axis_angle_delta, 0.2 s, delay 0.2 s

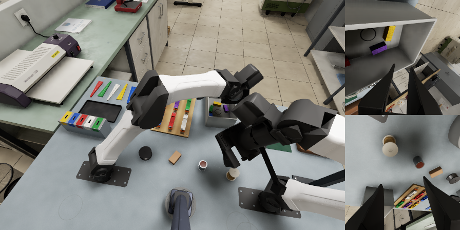R 140 -154 135, 19 29 -94, -64 76 10, 75. L 445 -139 106, 63 -32 -71, 76 6 64, 29. Camera -87 12 636, 59 10 -80, 16 -99 0

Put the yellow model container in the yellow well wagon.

right position: 0.0 0.0 0.0
left position: -0.1 -1.0 0.1; rotation: -0.12 -0.66 -0.74 2.3
